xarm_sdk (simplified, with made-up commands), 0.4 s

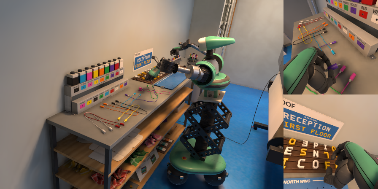R 491 -339 228, 24 11 -96, 89 -42 17, 12, tips 17 28 107, 17 66 108, 6 43 75, -10 41 66, -22 39 60. L 518 201 106, 40 -4 -91, -10 -100 0, 0, tips 17 -37 106, 18 -59 108, 6 -45 63, -10 -43 56, -22 -42 51. Base. Camera -237 1918 756, 39 -84 -39, -89 -45 9
right.set_servo_cartesian([490.7, -338.5, 227.8, 169.8, -11.5, 66.9])
right.set_gripper_position(107)
right.move_thumb(17.1, 27.6, 106.6)
right.move_index(17.3, 66.2, 107.9)
right.move_middle(6.0, 43.2, 74.7)
right.move_ring(-9.7, 40.5, 66.2)
right.move_little(-21.5, 38.9, 59.7)
left.set_servo_cartesian([518.4, 201.0, 105.9, 179.8, -23.8, -5.5])
left.set_gripper_position(0)
left.move_thumb(17.3, -37.0, 105.7)
left.move_index(18.2, -58.8, 107.9)
left.move_middle(6.4, -44.7, 62.9)
left.move_ring(-9.8, -42.9, 56.2)
left.move_little(-22.0, -41.8, 50.8)
base.move(0.0, 0.0, 0.0)

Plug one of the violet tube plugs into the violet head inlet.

right.set_servo_cartesian([490.4, -339.0, 227.4, 169.8, -11.5, 66.9])
right.move_thumb(17.1, 27.5, 106.6)
right.move_index(16.8, 66.6, 107.6)
right.move_middle(6.0, 43.2, 74.8)
right.move_ring(-9.7, 40.8, 66.2)
right.move_little(-20.5, 39.0, 59.7)
left.set_servo_cartesian([587.6, 263.4, 79.7, 179.9, -24.3, -3.2])
left.move_thumb(21.5, -61.4, 87.4)
left.move_index(25.2, -32.8, 86.9)
left.move_middle(6.4, -45.0, 63.2)
left.move_ring(-10.0, -42.7, 56.4)
left.move_little(-21.5, -41.6, 50.9)
base.move(-0.1, 0.2, 0.0)
